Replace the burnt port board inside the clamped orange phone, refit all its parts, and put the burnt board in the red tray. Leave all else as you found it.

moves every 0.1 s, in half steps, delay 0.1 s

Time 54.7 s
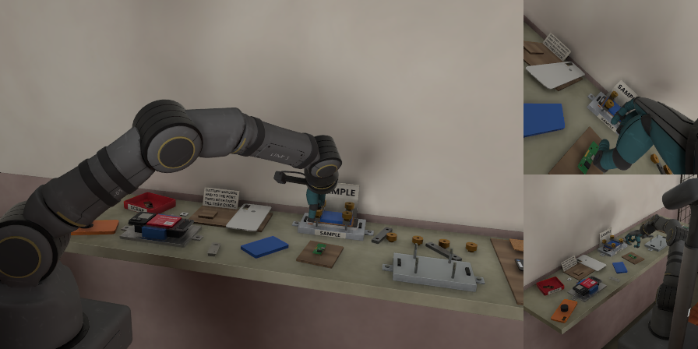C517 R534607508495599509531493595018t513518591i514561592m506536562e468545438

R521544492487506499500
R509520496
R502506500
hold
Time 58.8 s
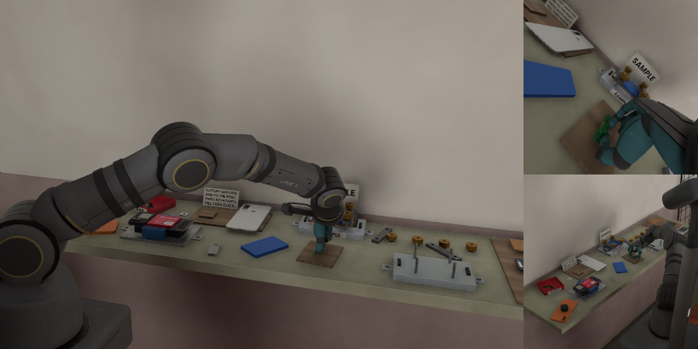C517 R536622506495600502532500595010t514523591i515553592m506536555e470550439

R500478500502500500500
R496458501505498495500
R490442502510498490500m500501499
R482436504512498487500
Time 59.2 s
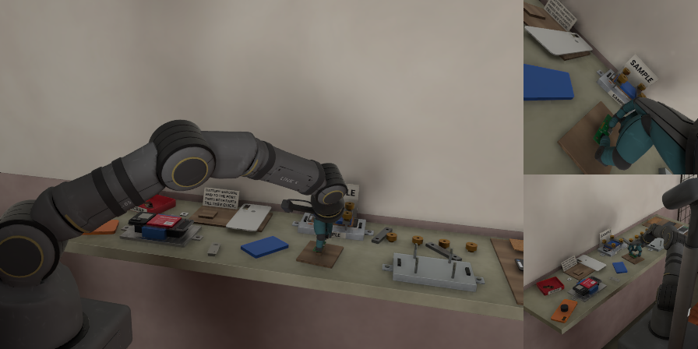C517 R536616506498600504531497595010t514523591i515553592m506537554e469547438

R475438505514498487500
R465450507512498489500
R459462509512498489500
R450474513512498489500
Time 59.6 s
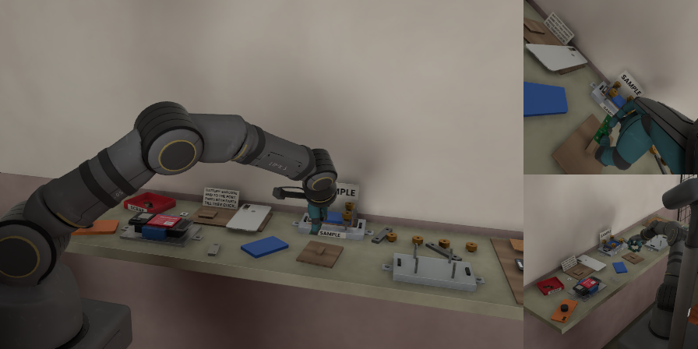C517 R532608507504599511530489595010t514523591i515553592m506537553e464539433

R438484517512498489500
R417492522515498485500
R395498526519498482500
R376500530517496484500
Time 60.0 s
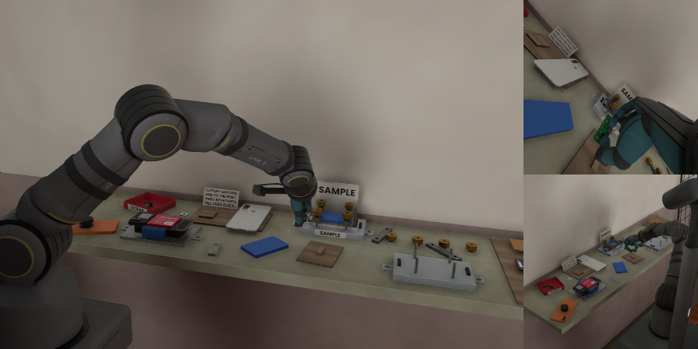C517 R521605510511598519528479594010t514523591i515553592m506537553e459532426

R364500533512496487500
R359500538505494493500
R357500538500494498500
R357502540490494508500
